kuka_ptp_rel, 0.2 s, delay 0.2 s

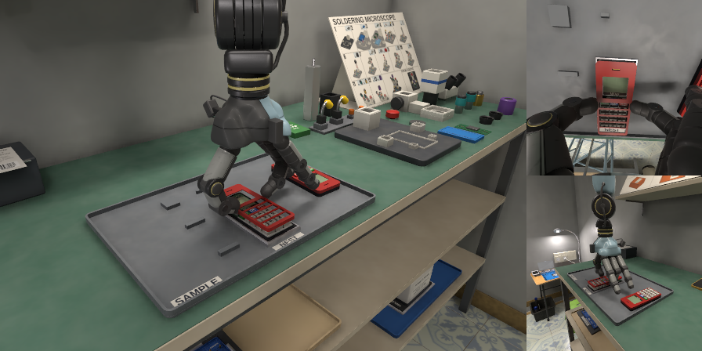R joints 44 73 0 108 15 -1 52, 435 -363 34, 0 0 -100, -36 -93 0, 49, tips 0 -37 159, 30 118 162, 0 35 161, -30 118 163. Torso joints 851. Camera 170 102 345, 41 -80 -44, -89 -46 0

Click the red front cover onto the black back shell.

PTP_REL {A1 0.01, A2 0.12, A3 0.01, A4 -0.11, A5 -0.01, A6 -0.01, A7 0.00}
GRIP(46.4)
